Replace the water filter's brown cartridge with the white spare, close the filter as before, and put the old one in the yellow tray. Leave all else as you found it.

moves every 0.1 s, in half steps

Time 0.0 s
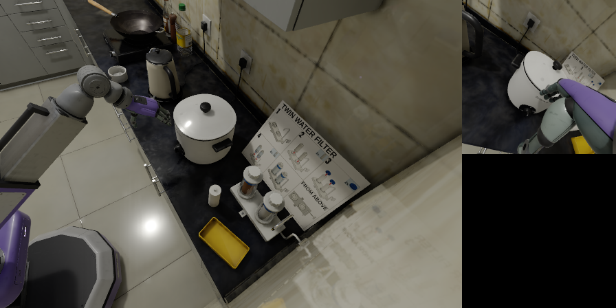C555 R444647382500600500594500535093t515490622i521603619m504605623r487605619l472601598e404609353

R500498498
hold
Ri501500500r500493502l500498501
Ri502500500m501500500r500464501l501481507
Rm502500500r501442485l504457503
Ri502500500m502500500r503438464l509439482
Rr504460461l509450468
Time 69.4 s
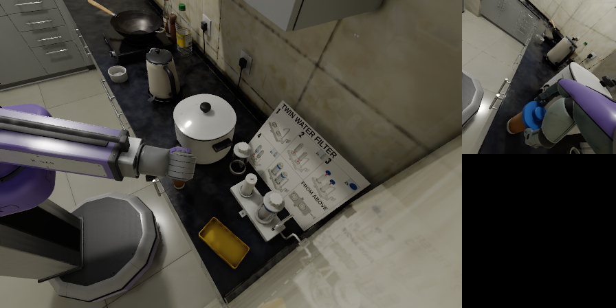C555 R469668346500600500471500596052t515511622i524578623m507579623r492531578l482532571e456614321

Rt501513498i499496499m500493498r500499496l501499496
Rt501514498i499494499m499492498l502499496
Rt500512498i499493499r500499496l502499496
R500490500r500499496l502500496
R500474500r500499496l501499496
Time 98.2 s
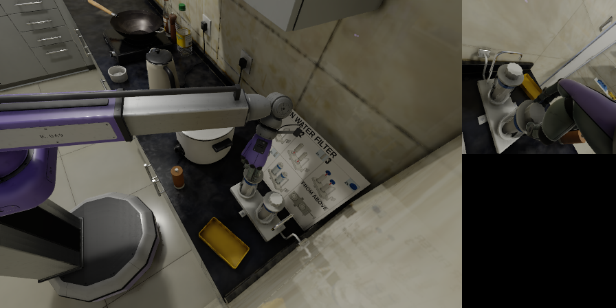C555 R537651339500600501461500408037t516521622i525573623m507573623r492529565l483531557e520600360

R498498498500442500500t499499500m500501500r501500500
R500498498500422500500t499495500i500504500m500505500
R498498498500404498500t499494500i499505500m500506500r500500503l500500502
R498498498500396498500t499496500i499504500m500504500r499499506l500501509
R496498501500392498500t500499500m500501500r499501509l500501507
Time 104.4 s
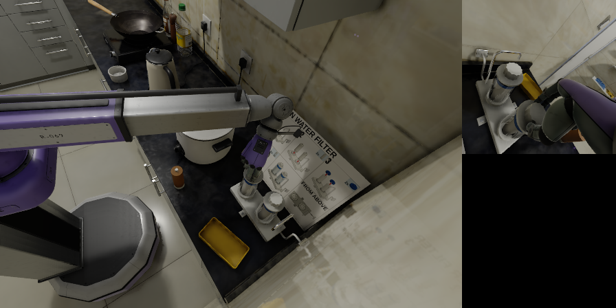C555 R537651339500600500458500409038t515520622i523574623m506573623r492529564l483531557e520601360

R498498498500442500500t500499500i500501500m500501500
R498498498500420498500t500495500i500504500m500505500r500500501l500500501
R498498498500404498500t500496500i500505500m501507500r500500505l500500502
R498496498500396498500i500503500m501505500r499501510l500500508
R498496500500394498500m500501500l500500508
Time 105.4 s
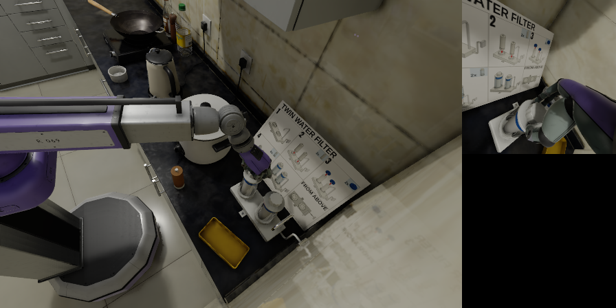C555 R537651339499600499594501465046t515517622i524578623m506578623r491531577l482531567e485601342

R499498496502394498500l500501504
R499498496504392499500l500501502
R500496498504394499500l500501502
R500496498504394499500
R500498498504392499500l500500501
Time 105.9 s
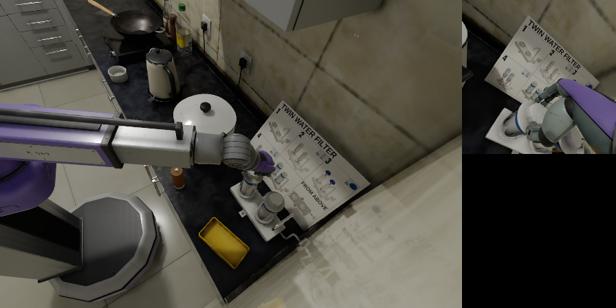C555 R536651339500600498584501554046t515517622i524578623m506578623r491531578l482533570e490601322

R500498498504392501500
R500498500502390502500
R500498500502392502500
R500496498502392502500
R500496498502392502500
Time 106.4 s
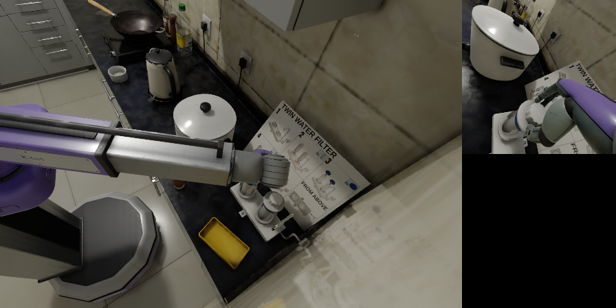C555 R537651338501600499505501600046t515517622i524578623m506578623r491531578l482532570e513601313

R498498500501392504500
R498498500501416504500
R500496500501454504500
hold
hold
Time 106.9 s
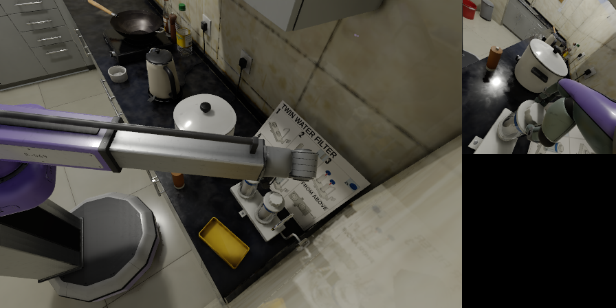C555 R537651339500600500450500586046t515517622i524578623m506578623r491531578l482532570e529601317

hold
Rt500502500i500496500m500496500
Rt500504500i500495500m500494500
Ri500494500
Rt500504500i500493500m500494500
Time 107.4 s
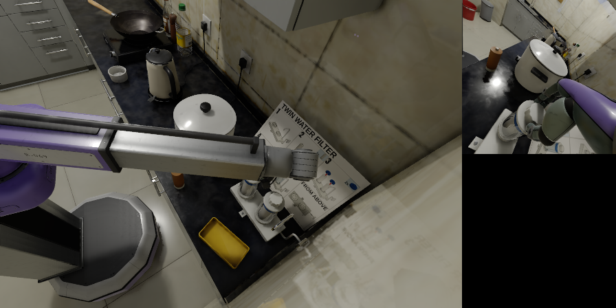C555 R537651339500600500450500587038t515520622i524573623m506573623r491531578l482532570e529601317

Rt500499500i500493500m500494500
Rt500501500i500497500m500499500
Rt501519495i499490498m500491497r500500497l501500499
Rt504537486i498482495m500483493r500499496l501499496
Rt506546477i497475492m499477489r500499496l502499496
R498498498t506544478i497475492r500499496l502499496
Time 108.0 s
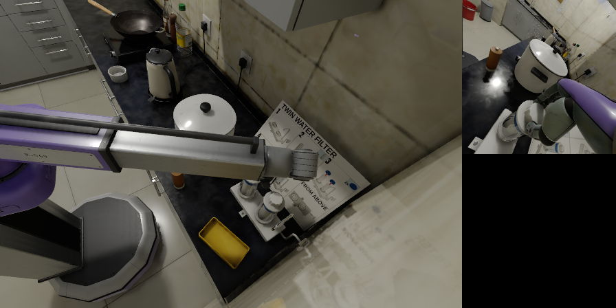C555 R537651339499600500450500587033t515522621i524570623m506570623r491530575l482531567e529601318

R498498498500522498500t506545478i496473492m499476489r500499496l502500496
R498498498500562498500r500499496l501499496
R496498499500594500500t506541480i497474492m500478490r500499496l501499496
R498498498500608500500t506542479i498473492m500477490r500499496l500499496
R498498498500608500500t506544477i497472491m500476489r500499496
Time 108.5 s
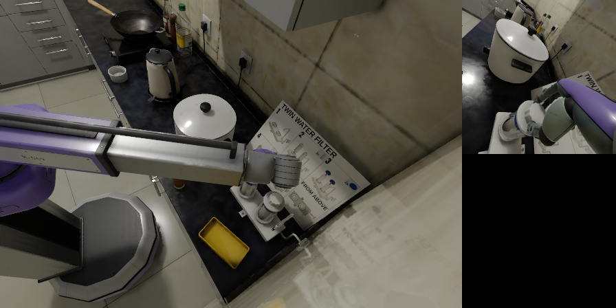C555 R537651339499600500503500600033t515522622i524570623m505570623r492529571l484530561e515601313

R496498499500610498500r500499496l500500498
R496498499500610498500r500499496l500501498
R498498498500610498500
R498500498500608498500r500500497
R498500498497608496500
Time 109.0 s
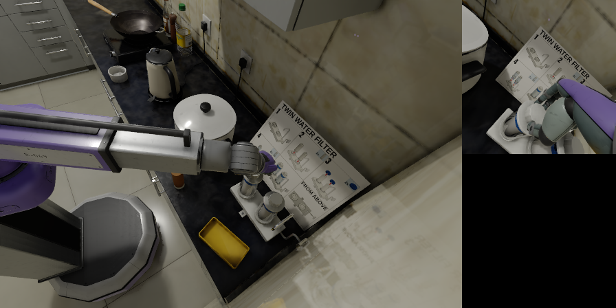C555 R537651339498600501583501556033t515523622i521571623m502569623r492528566l483531557e491601321

R496498499498608498500
R496498499498608498500t505543478r500501498
R498498498498608498500
R496498499498608498500
R498498498498608500500
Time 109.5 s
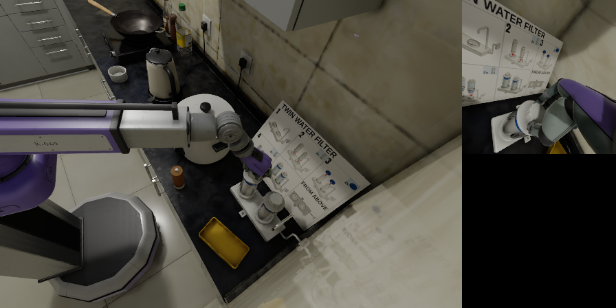C555 R537651339500600501594501465032t516523622i521571623m502570623r492529565l483531557e484601341

R498498498498610500500t503543478r500500498
R498498498496610501500
R496498499496608501500
R498498498498608502500
R498498498500608502500
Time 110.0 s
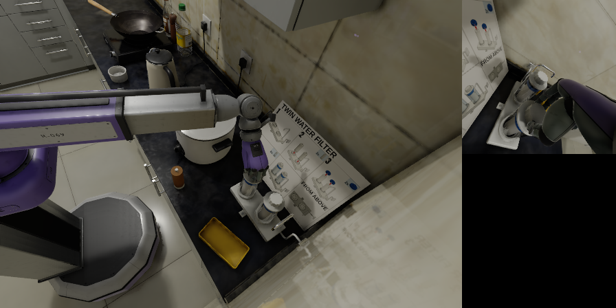C555 R537652338501600501526500403033t515523622i522571623m503570623r492529565l483531557e501601358

R496498499500608502500t503541480i499473492m503478490r500500498l501500500
R496498501500610502500t505542480m502477490
R494498501499586504500t509544478i498473492m501475489
R494498501501546504500i496475492
Rt516544479
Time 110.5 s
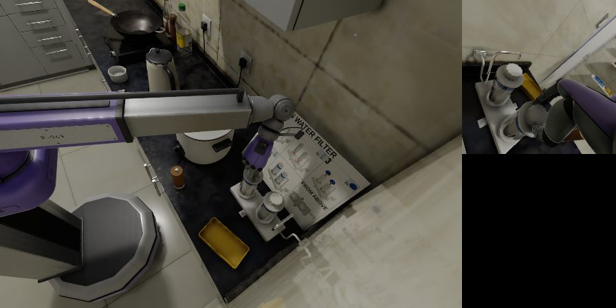C555 R538652338500600499452499412031t503523620i526566623m509572623r492528564l483531556e522601359

Rt519544478m496473488
hold
Rt516535487i495483495m497479492
R492496503t505513498i498494499m502493498r500500499
Rt499500500i499500500m503501500r500500501
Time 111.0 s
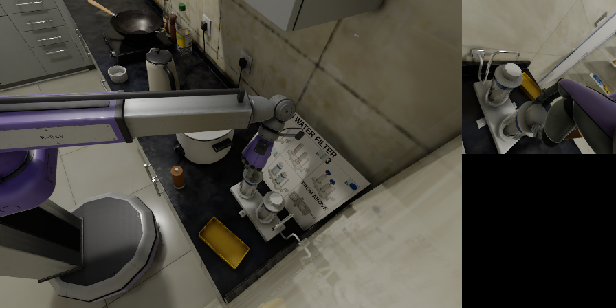C555 R537652338500600500452500412031t505523621i527567623m506571623r492528564l483531556e522601359

R494496503t499499500i499500500m502502500r499500500
Ri499500500r500500499
Rt499500499i499499500m501501500r500500499
R498498500500500500500t499498499i499501500m502503500
R498498500t503494500i499505500m501506500r500500503l500499503
R498496500t506498501i498503499m499503500l500499505
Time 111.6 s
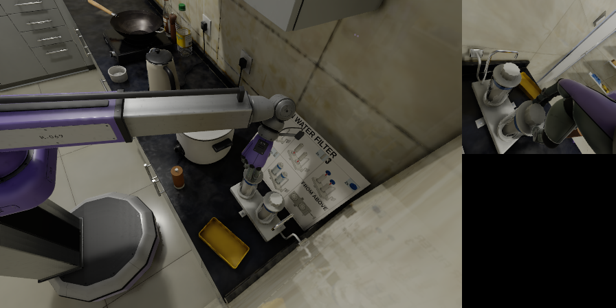C555 R537651338500600500451500413040t504519620i527572623m509576623r493528565l483531557e522601359

R498474500t508498501i498507499m498504499r499502506l499500508
R498452500500496498500t507497501i498507500m498506500r499502506
R498454498499484494500t505495501i498508501m499507500r499501505l499502509
R496470499496472491500t503496500i499504500m499504500r500500505
R494482499496464489500t502498500m499500500r500501503
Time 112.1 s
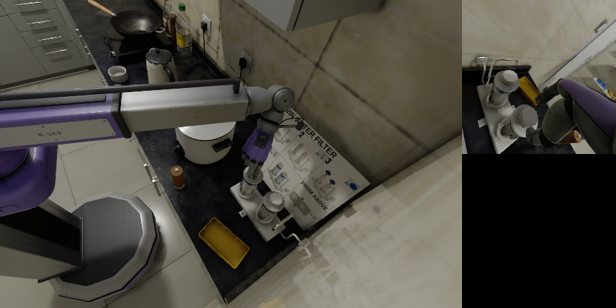C555 R536644339503600499460500408054t513514622i524582623m507584623r492530574l482531567e518594361

R492484499496460489500r500501503
R490486500496460489500m500498500l500501502
R490486500497462486500m500499500
R489486498499462486500
R489486496499462486500l501500501
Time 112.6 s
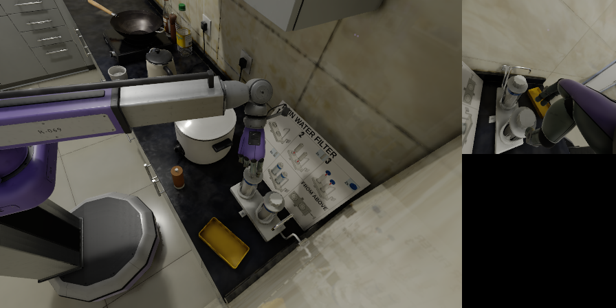C555 R535640339514599499493500400054t515513622i524581623m506582623r492531578l481532570e502592361

R487488496499462486500
R487490496501460486500
R485490497502460487500
R485490497504462487500
R485490497504462487500
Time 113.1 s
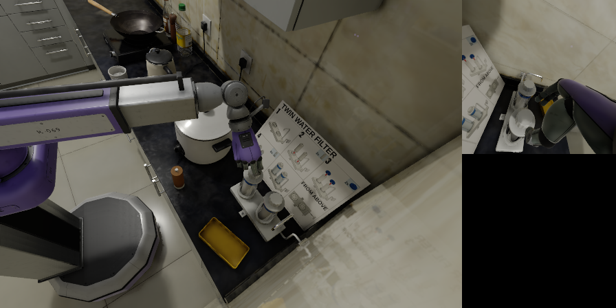C555 R533638339524597507528500404054t515513622i524581623m506582623r492531578l482532571e485592355

R483490495504462487500
R483492495506462487500
R482494493508462488500
R480494493508460488500
R480494493508460488500
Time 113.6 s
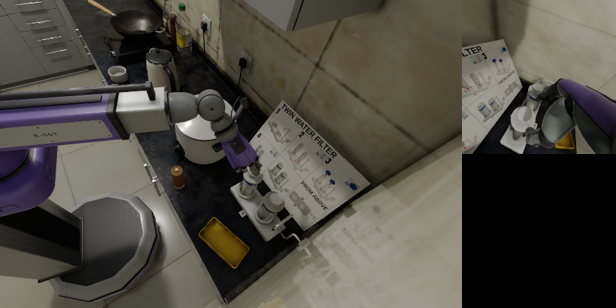C555 R529636338529593521558500419054t515513622i524581623m506582623r492531578l482532571e471592344

R479494496508462490500
R479496494508462490500
R479498494511462492500
R477500494511462492500
R475502495511462494500
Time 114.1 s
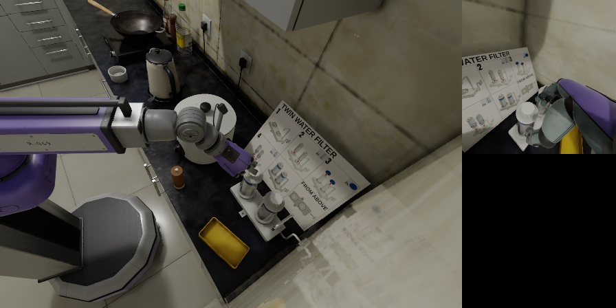C555 R524636338526589537582500443054t515513622i524581623m506582623r492531578l482532571e461594331

R473504495513460494500
R471508495513460495500
R469510496513462495500
R465512496514462497500
R461516497514460497500
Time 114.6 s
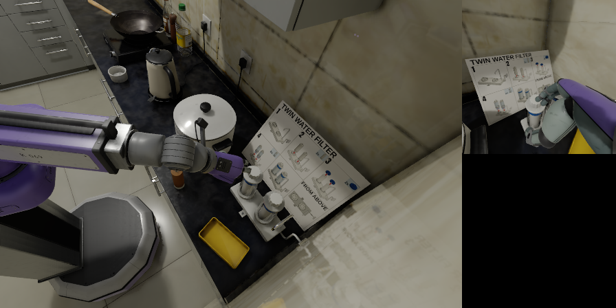C555 R516638337515583553596500474054t515513622i524581623m506582623r492531578l482532571e456598317

R457520496514460499500
R453524497514460499500
R444532496514460499500
R440538497513460502500
R434544496513460504500
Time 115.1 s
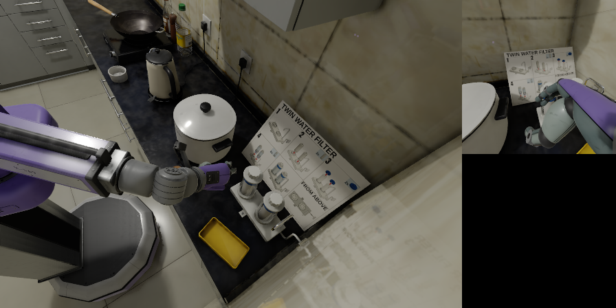C555 R502644337496577564600499508054t515513622i524582623m506582623r492531578l482532571e453607305

R430546497513458504500
R430548497513458506500
R430550497513458506500
R433550498514460508500
R435548500512460508500
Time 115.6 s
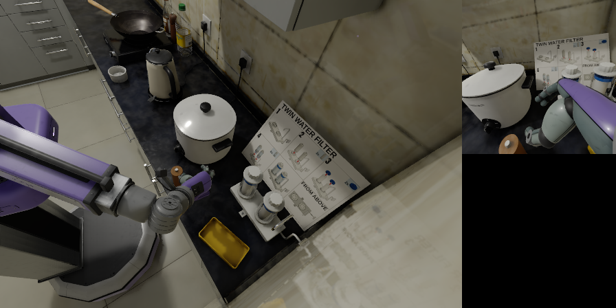C555 R484656336471569566591499541054t515513622i524582623m506582623r492531578l482532571e451620297

R447538502510464508500
R460528501505472507500
R476516500503484506500
hold
R498502500
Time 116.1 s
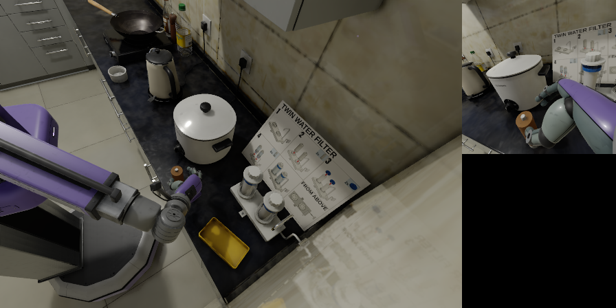C555 R475662336456564563582500557054t515513622i524582623m506582623r492531578l482532571e453627295

R500500500500498500500
hold
hold
R494520509
R487542519
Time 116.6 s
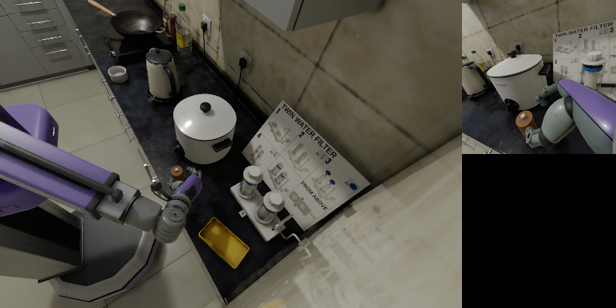C555 R475664337456564563581500558054t515513622i524582623m506582623r492531578l482532571e453628295

R484554523
R482554524
R482552524
R485546519
R489536516
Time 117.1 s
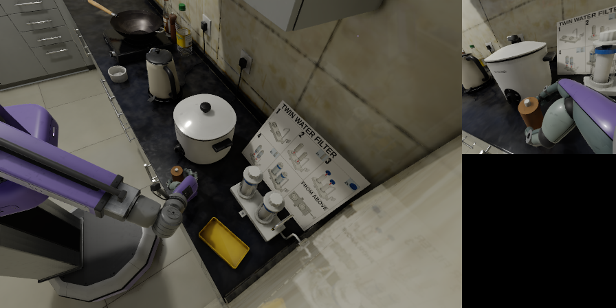C555 R471677343456564563581500558054t515513622i524582623m506582623r492531578l482532571e449639300

R490528512
R493516507
hold
hold
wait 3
R502500500
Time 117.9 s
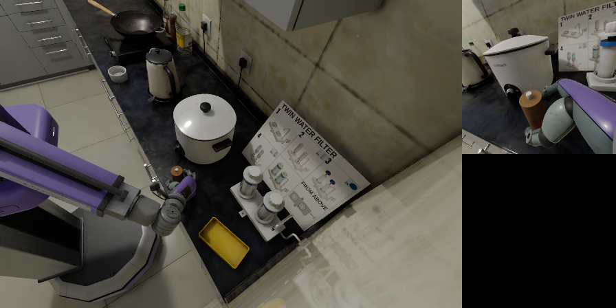C555 R470681345456564562581500558054t515513622i524582623m506582623r492531578l482532571e448642301

hold
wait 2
Rt500501500i500497500m500498500
Rt500504500i500493500m500495500
Rm500495500
Ri500495500m500495500
